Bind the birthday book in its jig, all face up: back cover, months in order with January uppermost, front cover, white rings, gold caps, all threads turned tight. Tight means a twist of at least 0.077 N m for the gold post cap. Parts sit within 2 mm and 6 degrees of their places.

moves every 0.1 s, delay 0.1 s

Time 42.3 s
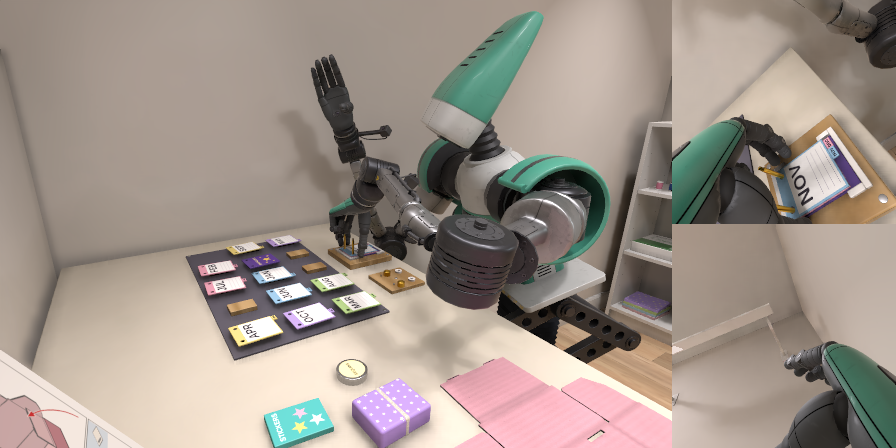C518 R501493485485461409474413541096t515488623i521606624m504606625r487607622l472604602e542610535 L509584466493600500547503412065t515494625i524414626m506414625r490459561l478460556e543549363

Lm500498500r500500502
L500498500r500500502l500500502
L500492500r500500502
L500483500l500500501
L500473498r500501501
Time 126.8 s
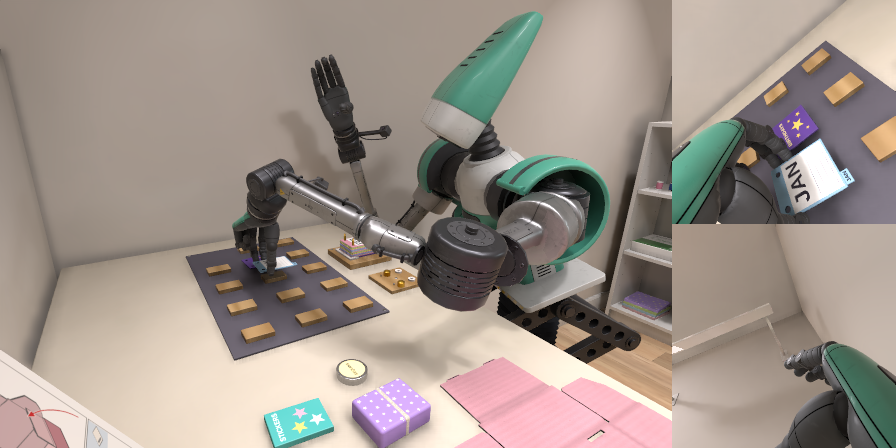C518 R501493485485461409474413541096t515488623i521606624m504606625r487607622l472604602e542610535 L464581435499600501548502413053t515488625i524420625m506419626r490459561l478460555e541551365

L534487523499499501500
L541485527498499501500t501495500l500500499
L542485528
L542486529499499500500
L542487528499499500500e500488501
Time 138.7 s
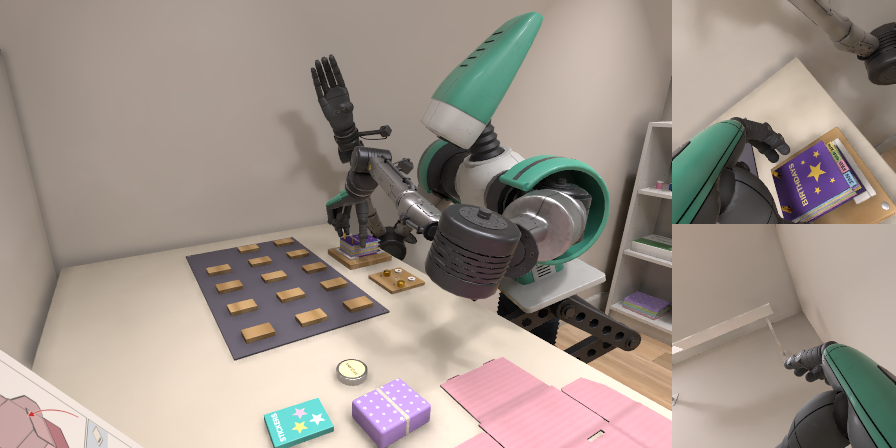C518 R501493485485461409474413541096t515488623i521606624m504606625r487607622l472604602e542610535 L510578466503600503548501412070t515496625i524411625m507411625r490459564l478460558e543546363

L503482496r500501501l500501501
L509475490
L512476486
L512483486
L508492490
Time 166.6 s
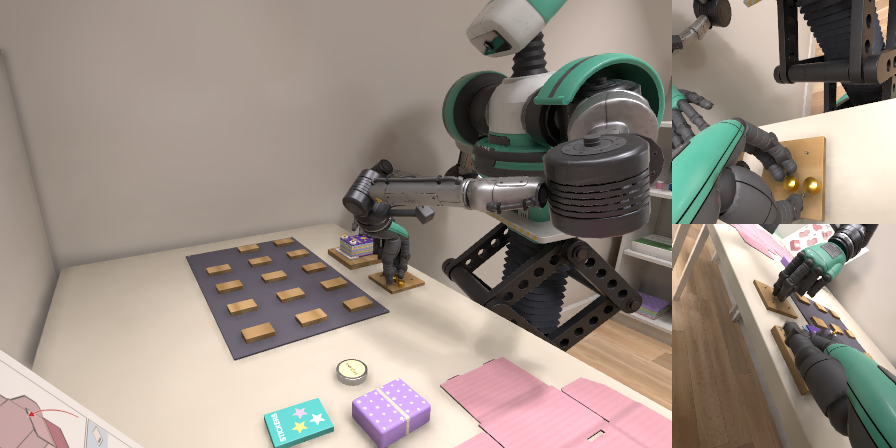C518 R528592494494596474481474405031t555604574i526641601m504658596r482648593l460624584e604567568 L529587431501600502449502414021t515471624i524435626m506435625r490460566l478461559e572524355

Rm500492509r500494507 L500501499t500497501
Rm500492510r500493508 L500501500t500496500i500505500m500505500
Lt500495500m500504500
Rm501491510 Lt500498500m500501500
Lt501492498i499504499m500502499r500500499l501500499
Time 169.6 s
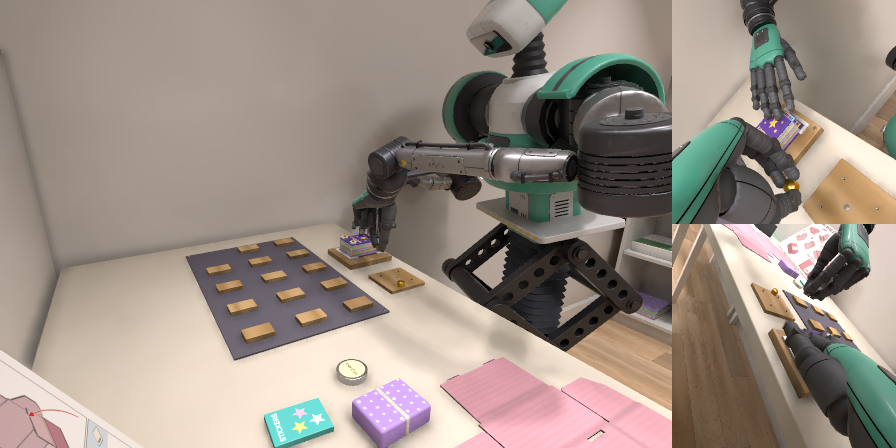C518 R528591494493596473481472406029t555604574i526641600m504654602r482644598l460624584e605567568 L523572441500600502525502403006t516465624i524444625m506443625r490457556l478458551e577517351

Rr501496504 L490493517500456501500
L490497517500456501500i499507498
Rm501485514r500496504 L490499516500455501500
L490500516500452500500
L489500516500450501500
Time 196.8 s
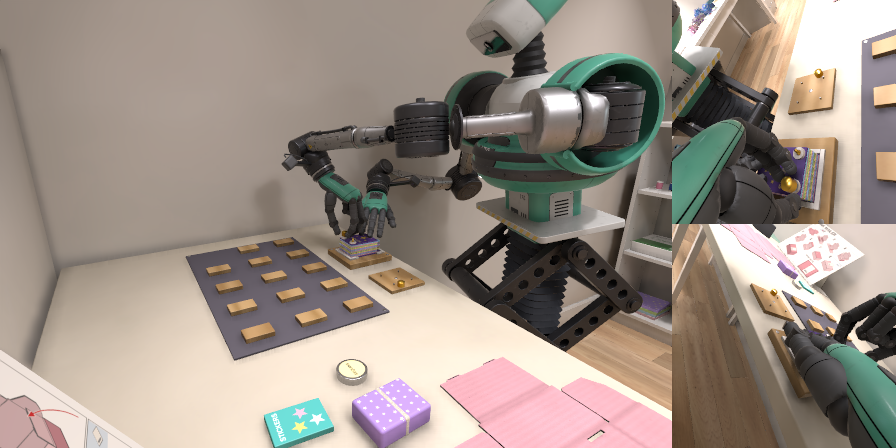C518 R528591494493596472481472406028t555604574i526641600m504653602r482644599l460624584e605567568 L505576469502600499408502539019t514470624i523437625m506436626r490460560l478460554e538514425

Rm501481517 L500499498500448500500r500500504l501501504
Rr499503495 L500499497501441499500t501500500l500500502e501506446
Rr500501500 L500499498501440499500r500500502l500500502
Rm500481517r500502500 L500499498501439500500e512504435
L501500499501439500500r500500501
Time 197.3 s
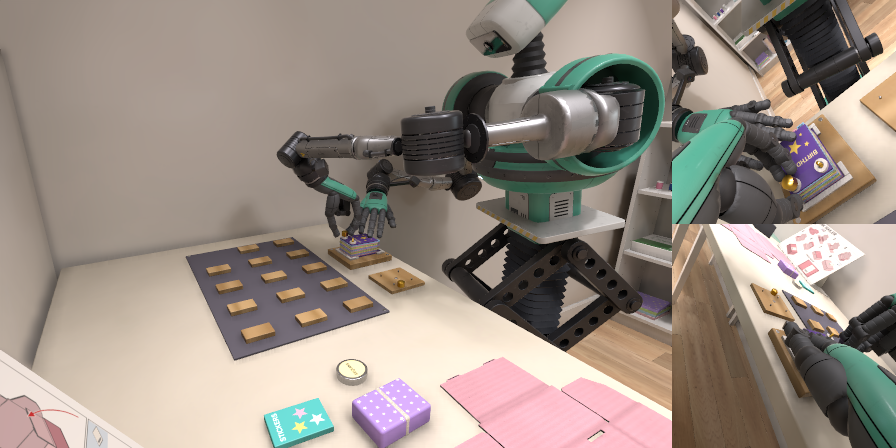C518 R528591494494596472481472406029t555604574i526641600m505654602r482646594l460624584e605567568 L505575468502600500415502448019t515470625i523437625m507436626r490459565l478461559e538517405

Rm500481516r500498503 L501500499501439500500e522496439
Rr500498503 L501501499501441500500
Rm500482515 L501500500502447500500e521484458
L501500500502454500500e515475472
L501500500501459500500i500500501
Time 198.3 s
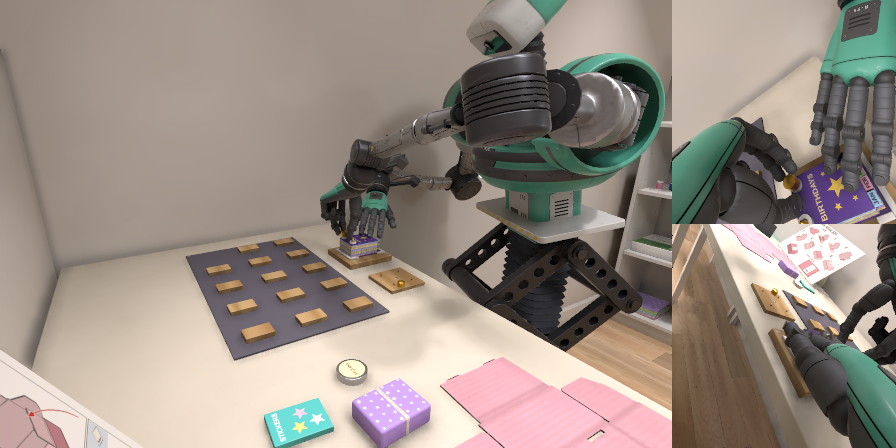C518 R528591494494596473481472406029t555604574i526641600m504654601r482645597l460624584e605567568 L506575468499600502560503420019t515470625i523436626m507436626r490460566l479461560e551502372

Rm501481517 L498499501500456500500
L499499501500451500500
Rm501481517 L499500502500444500500e479511536
L499500502500440500500
Rr501499501 L498500502499439500500e478512554
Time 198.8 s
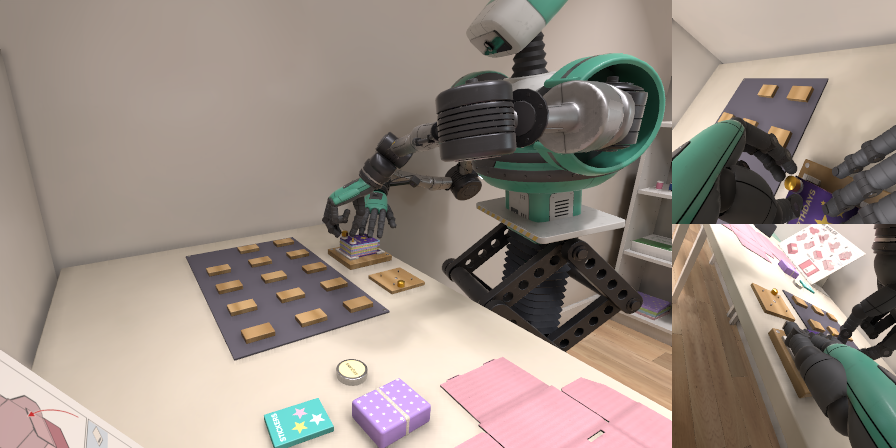C518 R528591494494596473481472406029t555604574i526641600m504653602r482645597l460624584e605567568 L505575469498600502600502495019t515470625i523436626m507436626r490460566l479461560e546509381

L499501501498439500500
L500501501498439499500e486511557
L501502501499440499500e490492555
L499500502499440499500e494490551
Rm500481518 L499498501499447499500e498499540
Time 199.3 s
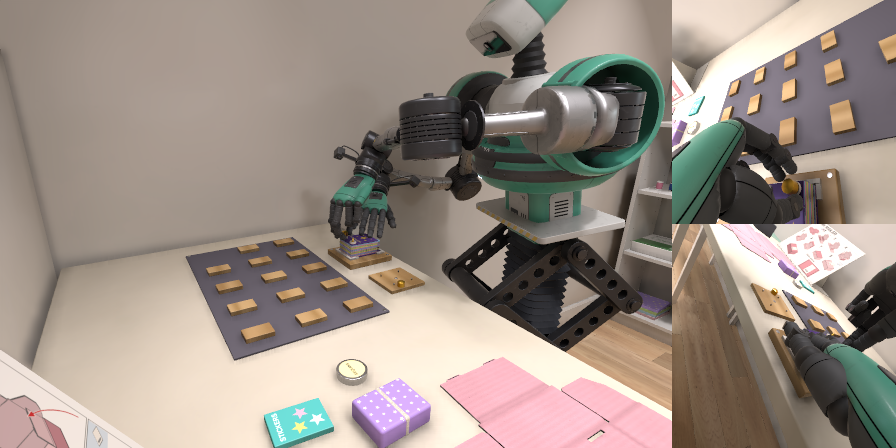C518 R528591494494596473481472406029t555604574i526641600m505653602r483645597l460624584e605567568 L505576469497600500553502585019t515470625i523436626m507436626r490460566l479461560e538513407

L500500501499458499500e500501529
Rr500499501 L500500500500474499500
Rm500480518 L500500500500489500500
Rm500479518r499499502
hold
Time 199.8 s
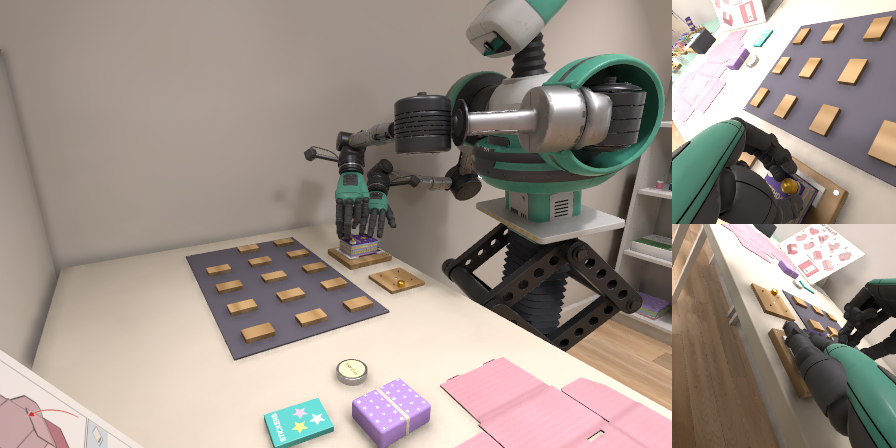C518 R528591494494596472481472406029t555604574i526641600m504654602r483645597l460624584e605567568 L505576469499600498503502600019t515470625i523436626m507436626r490460566l479461560e537512420

L499500500500500499500
Rm500481516
Rm501482515r500498502 Lt500496500i500506500m500505500
Lt500495500i500507500m500506500
Rr500499501 Lt500495500i500507500m500506500
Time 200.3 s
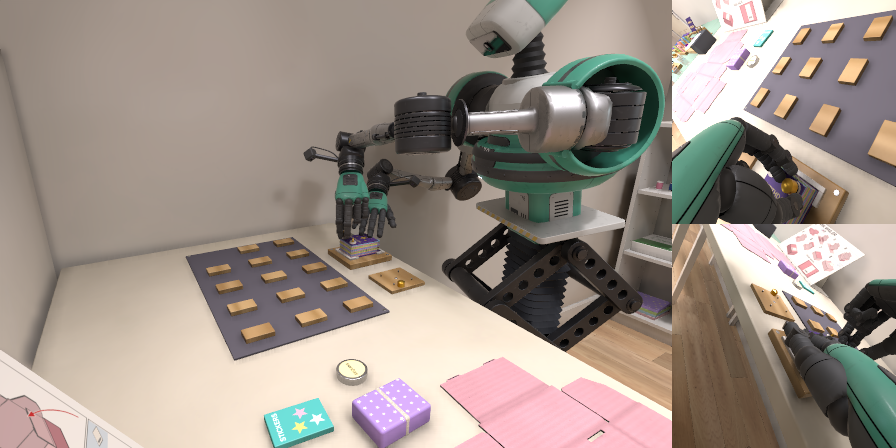C518 R528591494493596472481472406028t555604574i526641600m504653602r482644598l460624584e605567568 L505576469500600498503502600015t515468625i524439626m507438626r490460566l479461560e537512420

Rr500500499 Lt500495500m500504500
Lt500494498i500504498m499503498l500500499
Lt501486495i499507497m499506496r500500497l500500497
Rr501499501 L500500500500504500500t501484494i498507497m499507496l501500497
Rr501499502 L500500500500516500500t501483493i498507497m500508496r500500497
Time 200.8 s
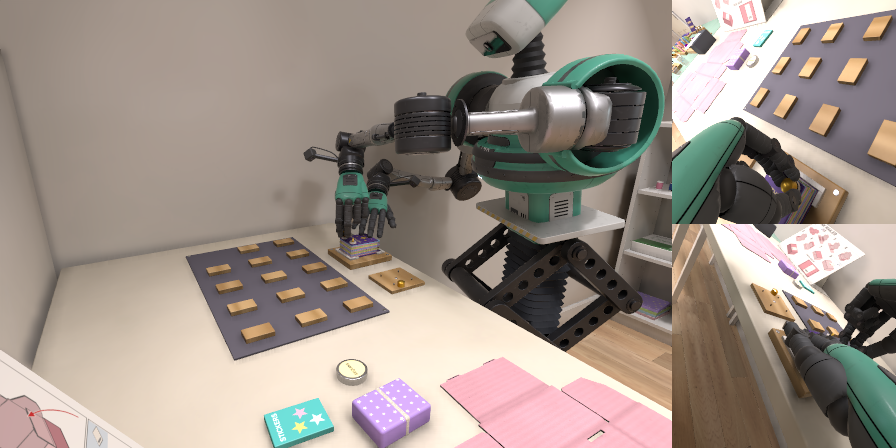C518 R528591494494596472481472406029t555604574i526641600m504653602r482645597l460624584e605567568 L505576469500600498503502600006t516465624i524445625m506442625r490460564l478461558e537512420

L500500499500530500500t501482493i498508497m500509496r500500497l501499498e500502482
L500500499500545500500t501482493l501499498
Rr500499501 L500500499500555500500r500500497l500500498
L500500498500559501500t500482493r500500497l500500498
Rm500482517 L500500497500560500500l500500498e508479451
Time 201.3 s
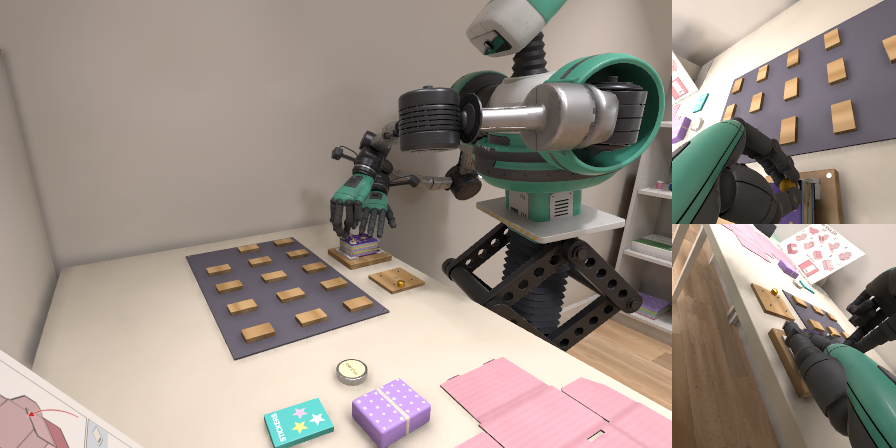C518 R528591494494596473481472406029t555604574i527641600m504653602r483645597l460624584e605567568 L505576469498600499567502574005t517464624i523446625m506443625r490460560l479460554e537510410

L500500497500560500500r500499497l500499498
Rr500499501 L500500497500560500500t499481493l500499498e518484447
Rm501482517 L499500497500561500500
Rm501481517 L499500497500559500500t498482493r499499499l500499499e523488454
L498500497501553500500
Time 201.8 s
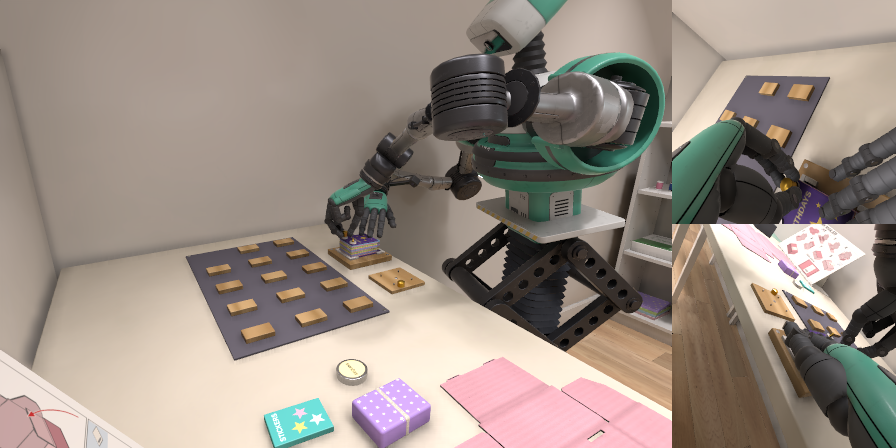C518 R528591494494596473481472406029t555604574i527642600m504654602r482645597l460624584e605567568 L506576469498600500597502476004t517464624i523446625m506443625r490459557l478459551e544502385

Rm501481516 L498501497501548500500e514485480
L498500497501542500500t497483493r500499499
L497500497501535500500
L496500498501530500500
L496500499501529500500m499511495r500499500e500519495
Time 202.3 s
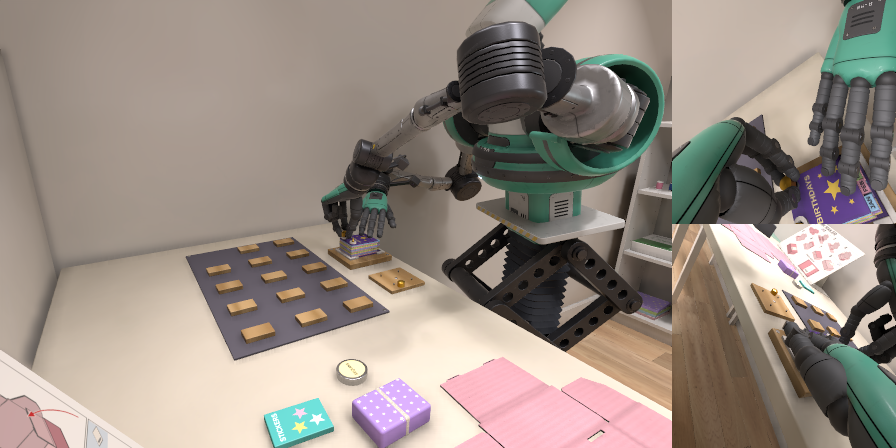C518 R528591494494596472481472406029t555604574i527642600m504653602r482645597l460624584e605567568 L506576469499600502554502416004t516463623i523445625m506442625r490458556l478458551e550495376

L496500499501532500500e500543491
L496499499501537500500e498558497
Rr500499501 L496499499501541500500e495559509
L496500499500547500500
Ri500501499 L496500500500554500500
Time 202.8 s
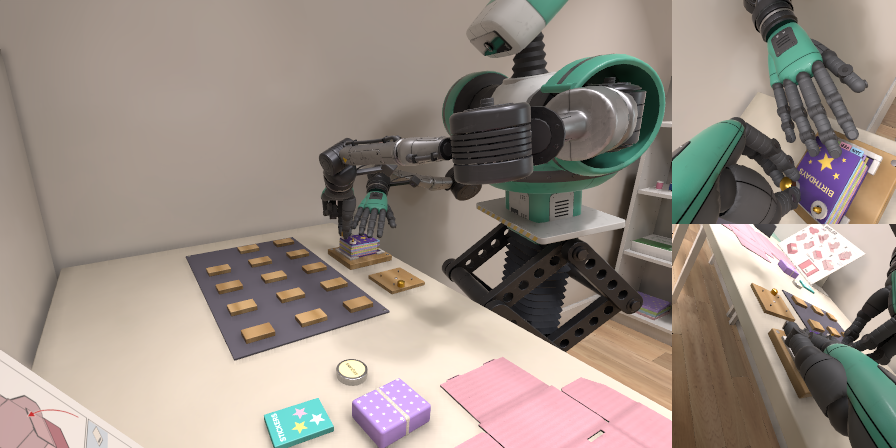C518 R528591494494596473481472406029t555604574i527642599m504653602r482645597l460624584e605567568 L506576468500600502493502400004t516463623i523445625m506442625r490457556l478458551e549514375

Rm502482516 L496500501500559500500
Ri500501498 L496500502500560499500e477501561
Ri500501498r501499502 L496500502500560499500e481494565
Ri500501499 L497499502500561500500t497484494i498509496e486492566
Ri500501499r501499501 L498499502500561500500
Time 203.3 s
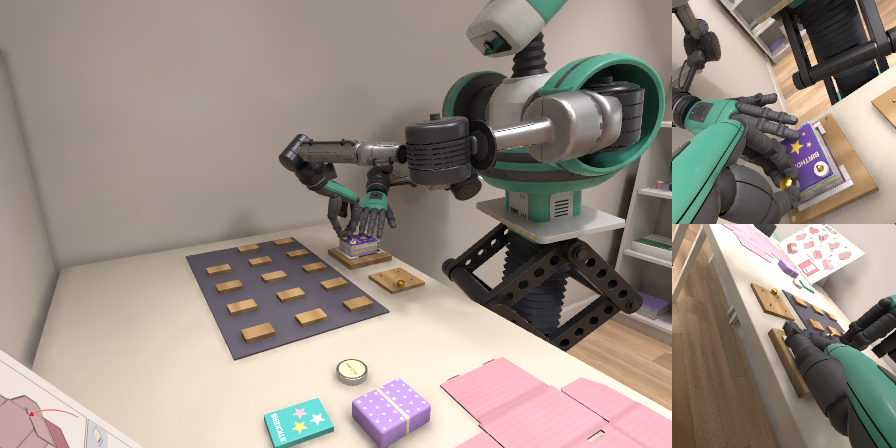C518 R528591494494596473481472406028t555604574i526641600m504653602r482645598l460624584e605567568 L505576468502600502410502456004t517462623i524443626m505443625r490457556l478458551e539520401

Rr501500500 L499499502499560500500t495485494i498512495m500509495
Ri500501498 L499499502498554500500e501489544
Rr500499501 L499499501499544500500t499484493i498511496m501507496
Ri500501499r500499501 L499499500499528500500e502489515
Ri500501499 Lt495486494m501505497
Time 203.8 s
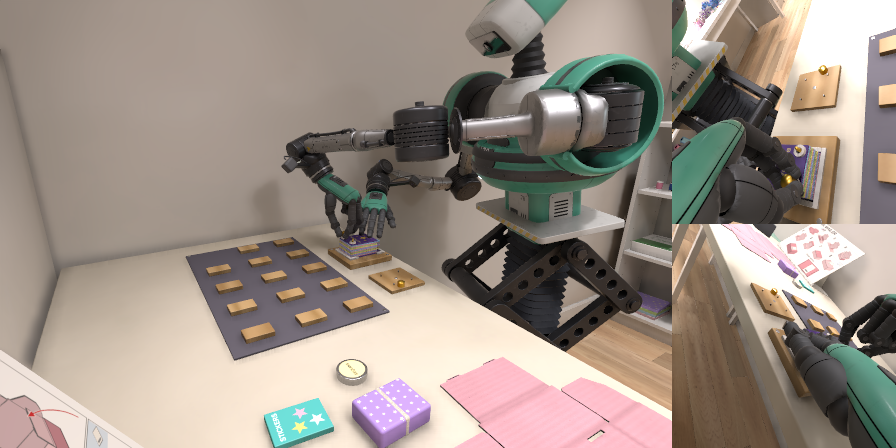C518 R528591494494596473481472406028t555604574i526641601m504654601r483645597l460624584e605567568 L505576469502600500411502545000t523460622i525443626m505446623r490457556l478458551e538516425

Rr500499501 L499498499499503501500
Ri500501498m502482517 Lt492487495i496513495m500503499
hold
Ri500501499 Lt494488495i496512495m500502499
Ri500501499m501482517r499499502 Lt496494498i498506498m500501499
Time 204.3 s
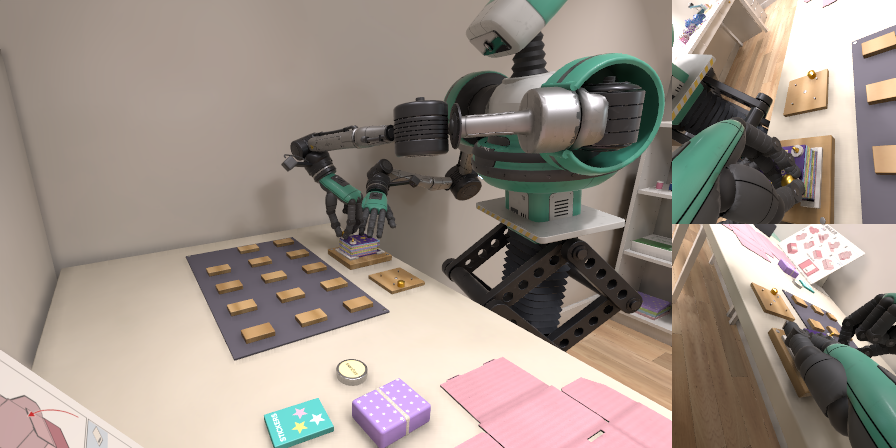C518 R528591494494596473481472406029t555604574i526641601m505654601r483645597l460624584e605567568 L505576469502600499413502550000t523460623i525443626m505447623r490457556l478458551e538514426

Rm501482516 Lt500500499i501500500m500500499
Ri500501498m501483516r499499501 Lt500501500i501499500m500499500
Rr500498502 Lt500501500i500499500m501498500
Rm502482516r500495506 Lt499502500i500498500m501497500
Ri501503496m502481516r500499500 Lt499503500i500497500m500497500
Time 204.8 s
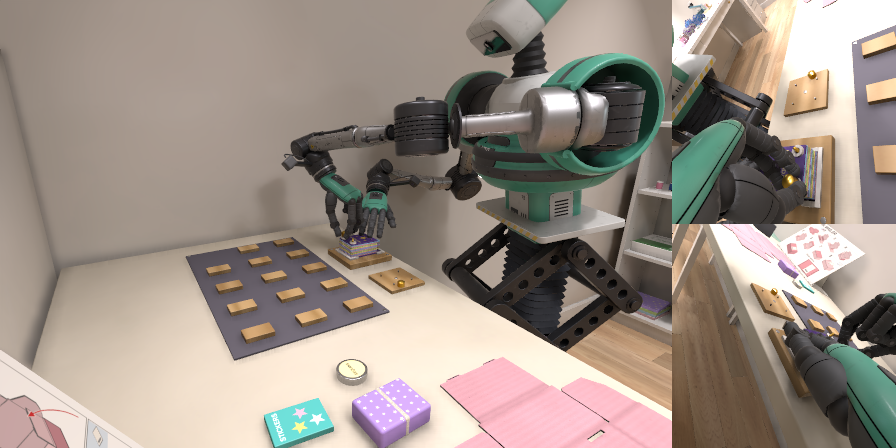C518 R528591494494596473481472406028t555604574i526640601m504654602r482644599l460624584e605567568 L505576469502600499414502550005t524462623i525440626m505445624r490457556l478458551e538514426

Rm502483515 Lt495507501i499494499m500493500r500500503l500501501
Rm502482515r500500499 Lt494507501i499496499m501492501r500500504l501502505
Ri500503496 Lt494504501i499499499m501492501r500501504l500501504
Rr500499501 Lt496502501m501497501r500502506l501502504
L500500500500492500500t497501501m500500501l501502503
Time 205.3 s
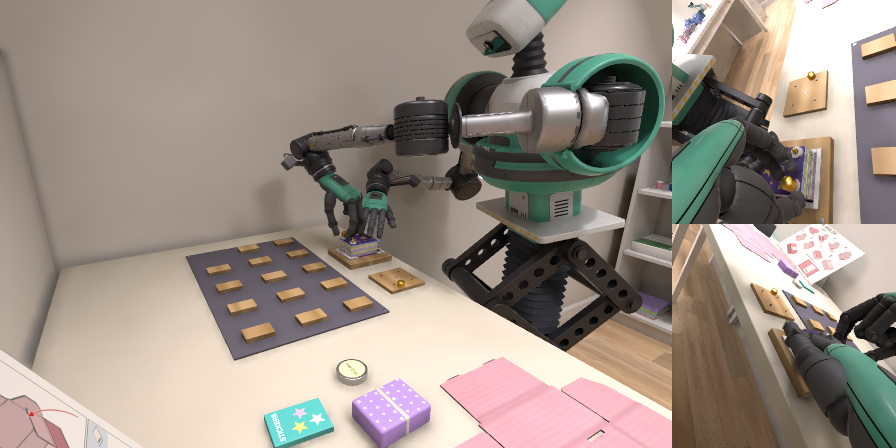C518 R528591494494596473481472406028t555604574i527641601m504653602r482645597l460624584e605567568 L505576469501600499413502550020t518470624i524436625m506434625r490458561l478460555e538514426

Rm501482517r500498502 L500499499501480500500r500502503l501501503
Rm501481517 L499498499501466500500m500501500r500500502
Rm501481517 L499498498500455499500m500501500r500500502e499504471
Rr500498503 L500499499500448499500r500500501l500499501
L500499499501445499500
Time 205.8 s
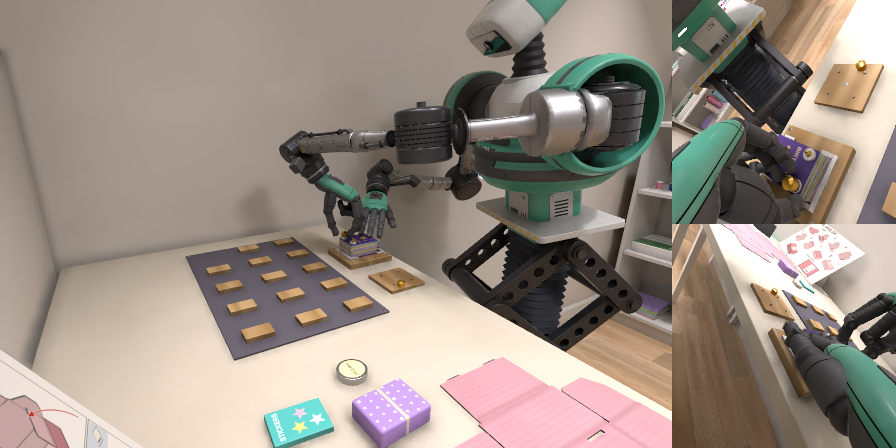C518 R528591494494596473481472406028t555604574i526641601m504654602r482644597l460624584e605567568 L505575469502600499400502499020t515470625i524436625m506436625r490459566l479461559e538516419

Rr500498502 L500500499501444500500l500500501e507505441
Rr500499501 L500500498501445500500
L501499498501445500500
Rm502481517 L501500499501445499500e521497444
L501500499501445500500
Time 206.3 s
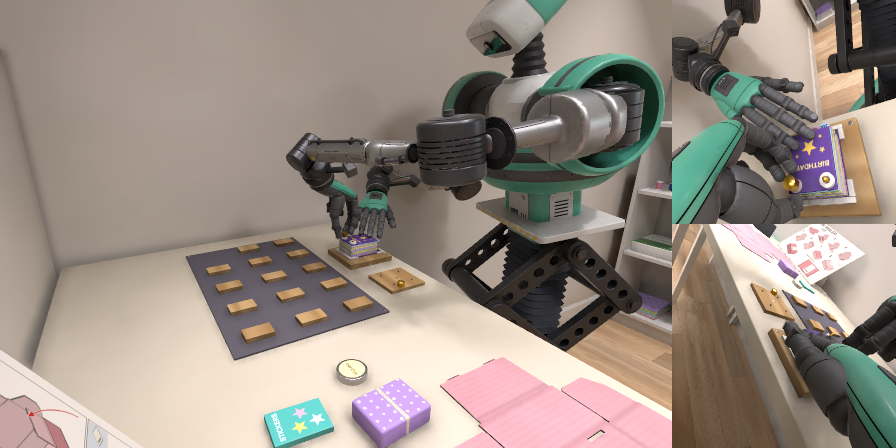C518 R528591494494596472481472406028t555604574i526641601m504654602r482645597l460624584e605567568 L505575468501600501446502416020t515470625i524436625m506436625r490460566l479461560e542518391

Rr501499502 L501500500501446500500e521483459
L502500501501451500500e516473471
L501500501501459500500
Rr500497503 L501500500501464500500
Rr500496504 L501500500500466500500
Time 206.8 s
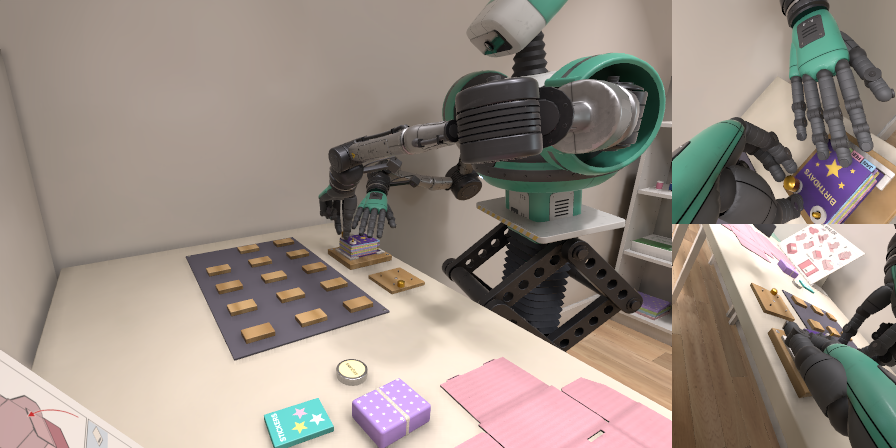C518 R528591494494596473481472406028t555604574i526641601m505654602r483645598l460624584e605567568 L505575468500600502527502404019t515470625i524436625m506436625r490460566l479461560e550508373

Rm501481517r500497503 L502500501500466500500e502494497
Rr500500499 L501501501500465500500e501515497
Rr500499500 L499501500500462500500
Rr500499500 L498500501500455500500
Rr500498502 L499500502500449500500
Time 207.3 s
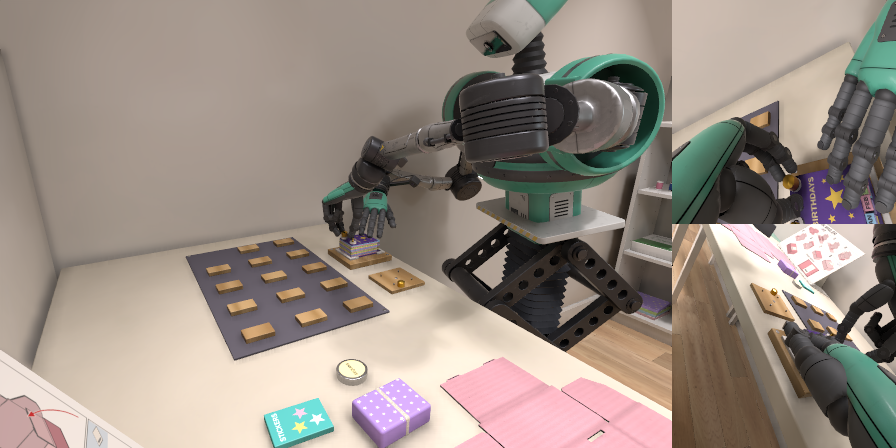C518 R528591494494596473481472406028t555604574i526641600m504653602r482644597l460624584e605567568 L506575468499600502579502439019t515470625i524436625m506436625r490460566l479461560e551507372

Rm501481516r500500501 L499501502500445501500
Rr500501500 L499501502499447501500e478511543
Rr500499501 L499501501499455500500
L500500501499466500500
L500500500499481500500
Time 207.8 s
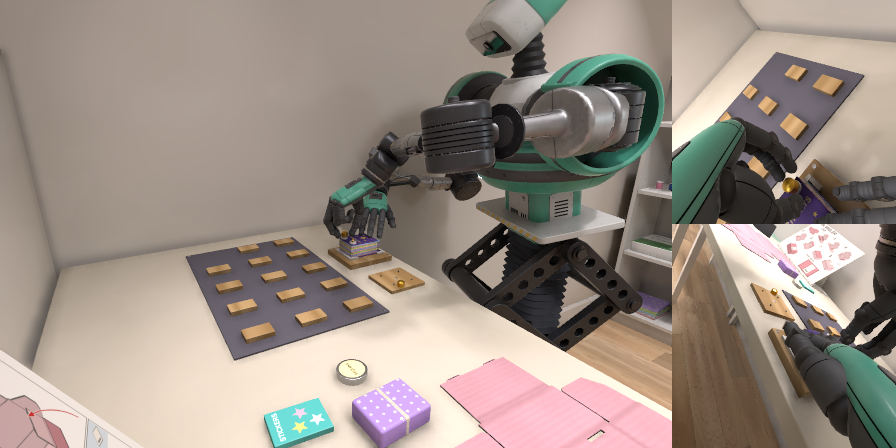C518 R528591494494596472481472406028t555604574i526641600m504653602r482645597l460624584e605567568 L505576469497600501598502521019t515470625i524436625m506436625r490460566l479461560e543514388

Rr500499502
Rr500498502
Rr500499502 L500501500
Rr500499501
hold
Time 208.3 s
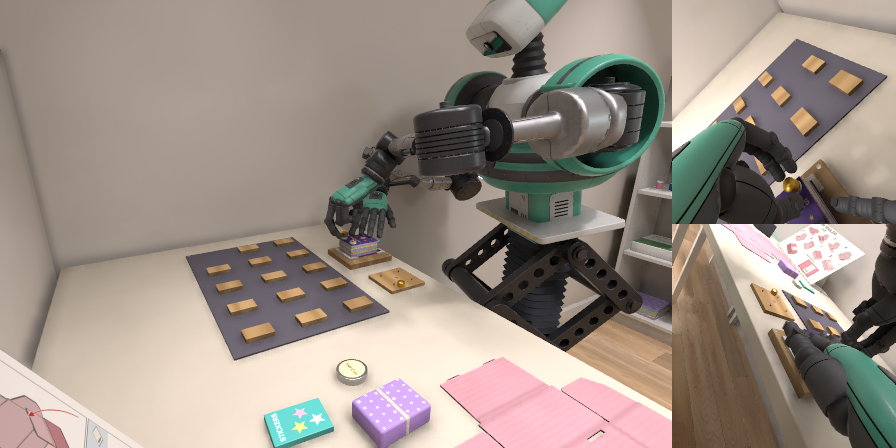C518 R528591494494596473481472406028t555604574i526641600m504653602r482645598l460624584e605567568 L505576469497600500595503532019t515470625i524436625m506436625r490460566l479461560e541516392

Rm502482517 L500501501
hold
L500501501
Rm502482516r500499501
Rm502481516
Lt500499500i500499501m500501500
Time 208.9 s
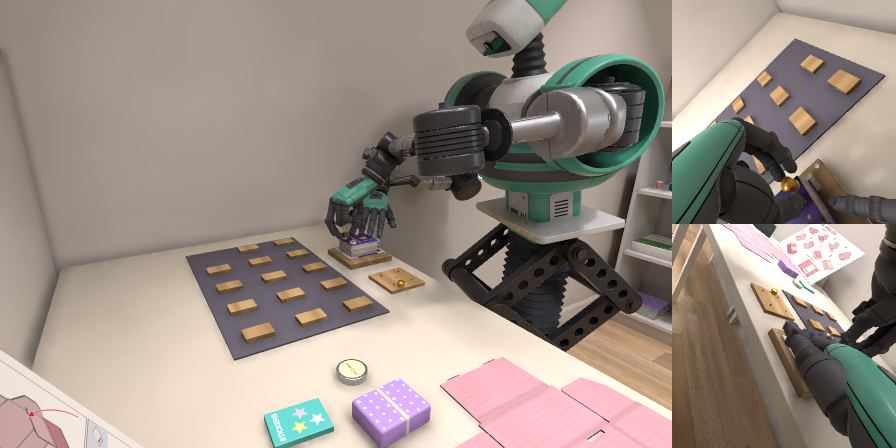C518 R528591494494596473481472406029t555604574i526641600m504654602r482645597l460624584e605567568 L506576469497600500595503532019t515470625i524436625m506436625r490460566l479461560e541516393

Lt500494500i500503501m500505500
Li499505500m500505500
Lt500494500i499507500m500505500
Lt500498499i500502499m500501499
Rm501482516 Lt501489496i499505498m500505497r500500498l500499498
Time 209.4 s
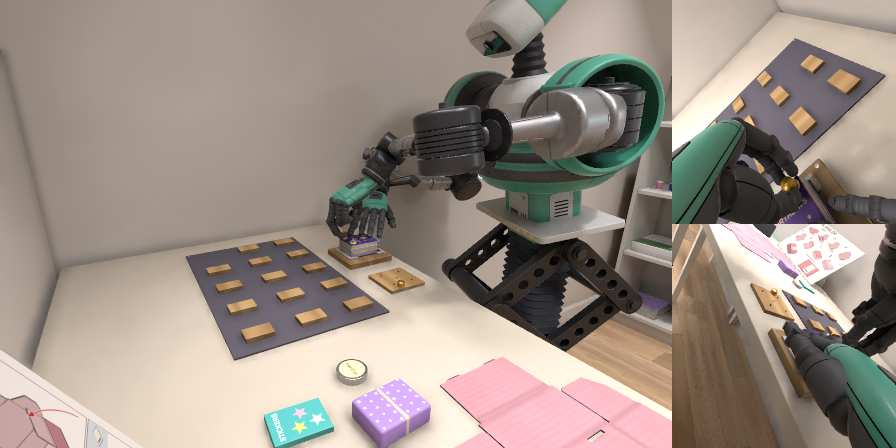C518 R528591494494596473481472406028t555604574i526641600m504653602r482645597l460624584e605567568 L506576469497600500595503532010t515465625i524440626m506441626r490460566l479461560e541516393

Lt501483493i499507497m499507496r500500497l501500497
L499500499500507500500t501483494i499507498m499508497r500500497l501500497
L499499499500517500500r500500497l501500497e505493485
L499499499500529500500t502482493i498508497m500508497r500500497
L499499499500539500500t501480491i498509496m500508496r500500497l500500498e514489467
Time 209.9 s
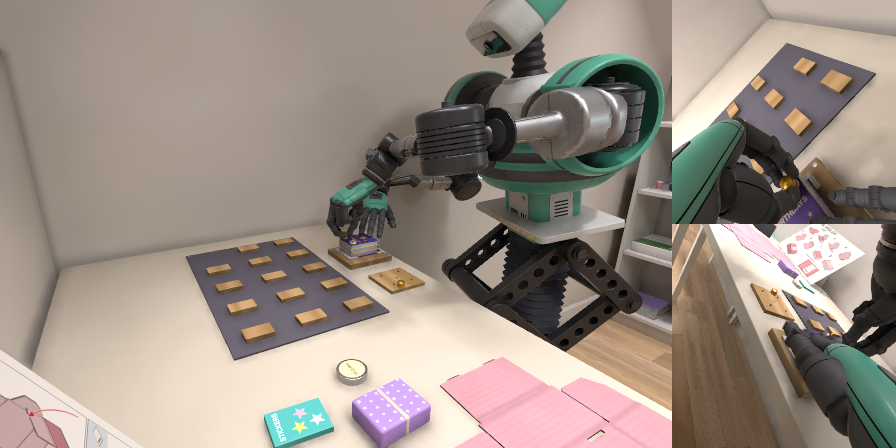C518 R528591494494596473481472406028t555604574i526641600m504653602r482645597l460624584e605567568 L506576469497600500598503521005t516463624i524443625m505443624r490460562l479461556e542515390

L499500498500546500500t500478491i498511496m500509496r500500497l500500498
L499500499501548500500m500508496l500499498e519489466
Rm502482517 L499500499501549500500t496479491i498512495m500506497r500499497l500499498
L499500500501549499500t493481492i497513495e512483482
L499499500501543500500e506481492
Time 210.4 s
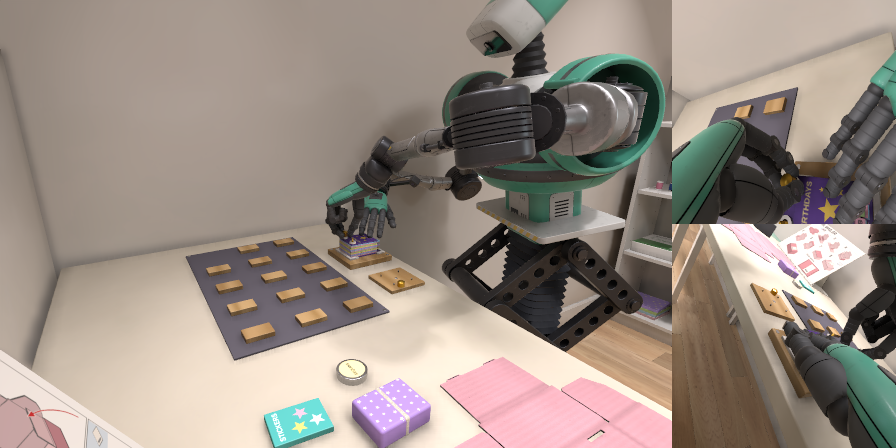C518 R528591494494596473481472406029t555604574i526641600m504654602r482645597l460624584e605567568 L506576468498600501585502447000t523459623i524441625m505447623r490459558l479460553e550509374

L498499500501534500500t490484493i497515494m501502499r499499499l500499499
L498499501501522501500
Lt489484493m501500500r500499499l500499499
Rm500481516 Lt488485492i497514494r500498499
Rr499500501 L499499501500501500500t487486493
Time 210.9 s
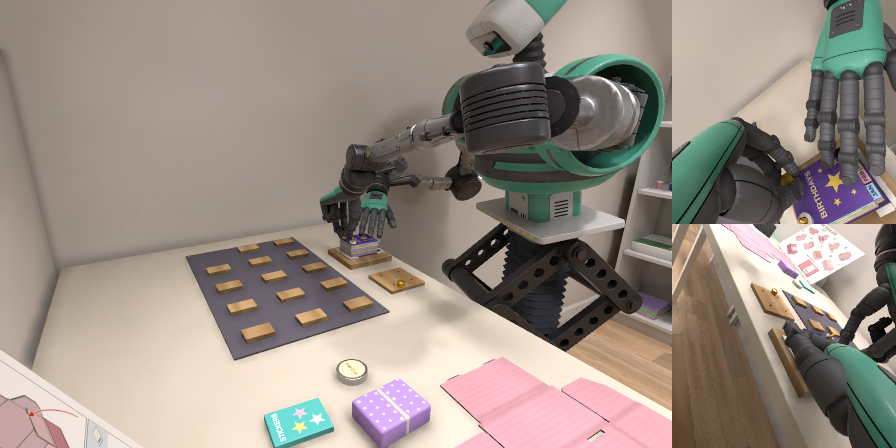C518 R528591494494596472481472406029t555604574i526641600m505654602r483645597l460624584e605567568 L505577468499600503548503412000t523459623i525441625m505448622r490458556l478459551e551505372

Rm500482515 Lt486486493i497513495m501499500
Lt486484492i497514494m501500500
Lt490483493i497513495
Rm501482516 Lt494492497i498506498
Lt501500500i499500500m499500500
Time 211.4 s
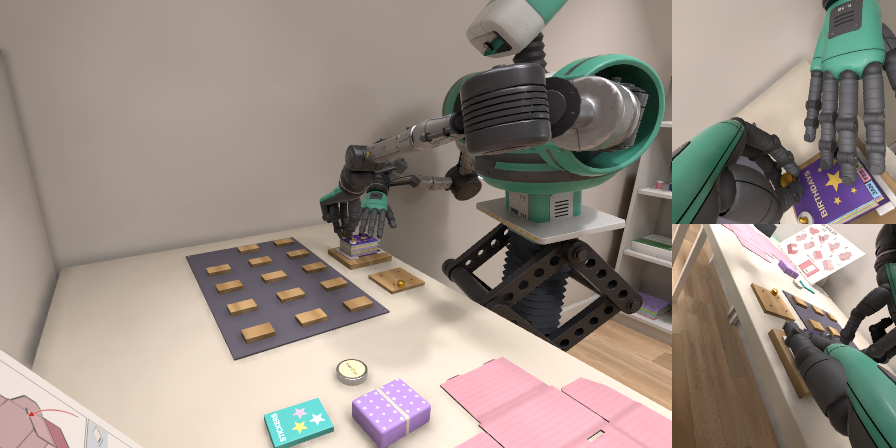C518 R528591494494596473481472406029t555604574i526641600m504653602r482645597l460624584e605567568 L505577468499600503547503412000t521460623i525441625m506448623r490457556l478458551e551505372

Lt501501500i500499500m500499500
L500499501t500501500i500499500m500497500
Lt499501499i500499499m500496500
Rm500482517r500499500 Lt499502500i500497500m500495501
Lt495511501i500492500m501485503r500501502l500501501
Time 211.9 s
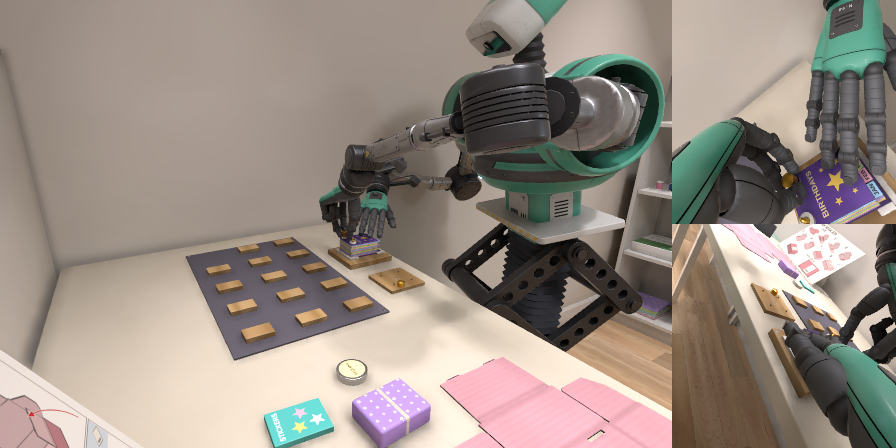C518 R528591494494596473481472406029t555604574i526641600m505653602r482645597l460624584e605567568 L505576468499600503547503412006t523463623i525438625m505447622r490457556l478458551e551505372

Lt493513501i499493500m501483503r500502506l501502505
Rm500482516r500500499 Lt494509501i499497500m501486502r500502504l500501504
Rr500501498 Lm500497500r500503504l500501503
Rr500501498 Lt499500500m500502500r500502504l501502503
hold
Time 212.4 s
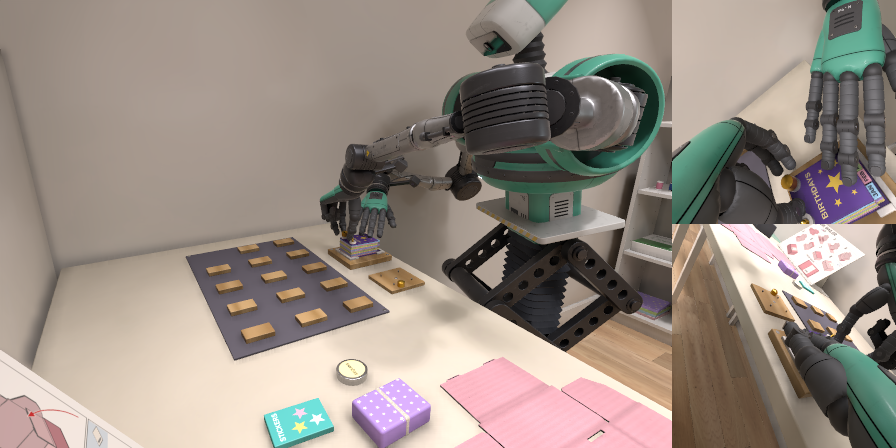C518 R528591494493596472481472406029t555604574i526641600m504653602r482644599l460624584e605567568 L505576468499600503547503412029t516475624i524431625m506430625r490460562l478460555e551505372

Rr500501497 L500495500l501501502
Rr500501496 L500488499r500500502
Rr500502495 L504485492500501500500l500499501
Ri500500499m500482515r500502496 L512487481500502500500t499500500r500499501e516490482
Rr500499501 L519491469500504500500r500499501l500499501
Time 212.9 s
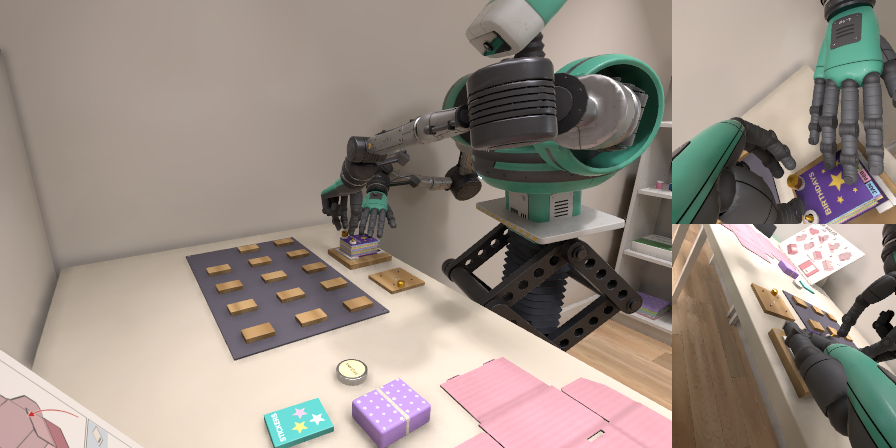C518 R528591494494596472481472406029t555604574i526641600m504654602r482646595l460624584e605567568 L507572466499600503546503411028t516474624i524432625m506432625r490461565l479462558e553503371

Rm500482516r500499503 L524496460500505500500
Ri500501499r500498503 L527502456500506499500l500500501
Ri501504495 L528505456499505499500
L528508457499505499500
Rr500499502 L527511457500505499500
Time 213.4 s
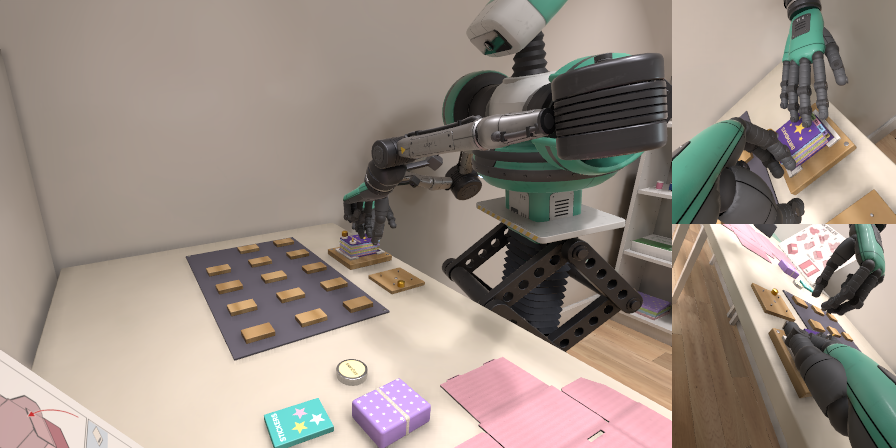C518 R528591494494596473481472406028t555604574i526640601m504654601r482645597l460624584e605567568 L520571446498600503539503408028t515474624i524432625m506432625r490460566l479461560e570504354

L526513457500505499500
Ri500503496 L525514459500505499500
Rm501481517r500499501 L520515469499504499500
L511516483
L503513493
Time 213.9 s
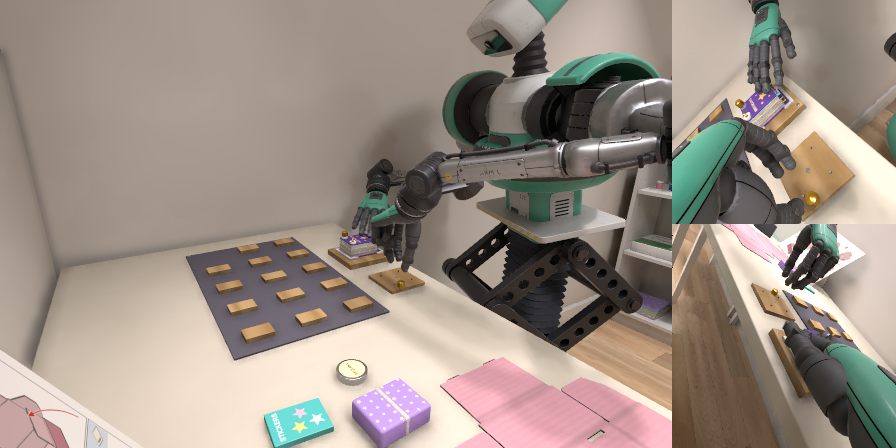C518 R528591494494596473481472406028t555604574i526640601m504653602r482645597l460624584e605567568 L532578427499600503532503405028t515474624i524432625m506432625r490460566l478461560e594509344

L500507498
hold
hold
hold
hold
hold
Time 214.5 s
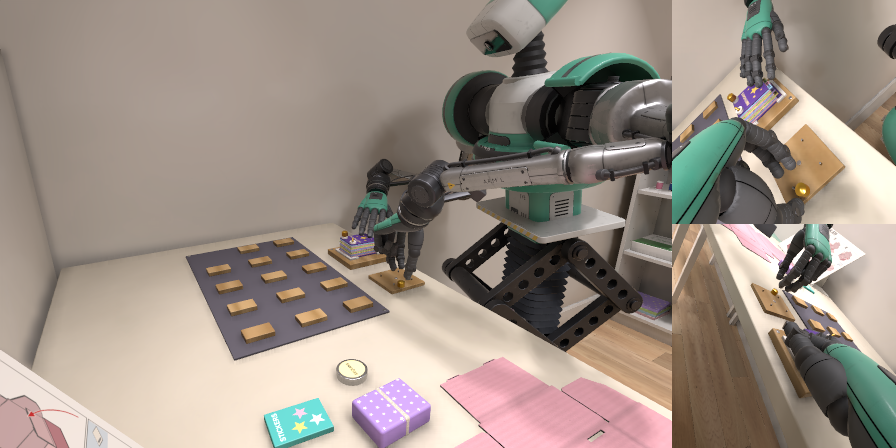C518 R528591494494596473481472406028t555604574i526640601m504654601r482645597l460624584e605567568 L533580426499600502532502405028t515474624i524432625m506432625r490460566l478461560e595510344

Rm501481517 L498499500
hold
hold
Rr500499501 L500501500
Rm500481518 L500507500t500497500i499501500m500501500e498498500
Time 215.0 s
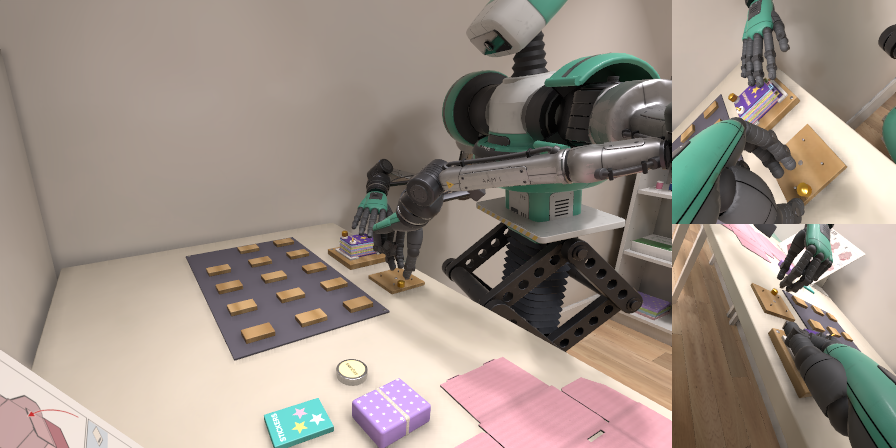C518 R528591494494596473481472406028t555604574i526640601m504654602r482645597l460624584e605567568 L532580426499600502532502405028t515474624i524432625m506432625r490460566l478461560e595510344

L501514499t501486497i499507499m500507498r500500498l500499498
L500517499t500498500i500501500m500501500r499500500l501500500
Rm501480518 L500515500501500500500t501488496i499507498m500506498r500500498l501500499
Rm501479518 L499509500t500505501i500499500m500499501r500500501l500500501
Rr500499501 Li500499501
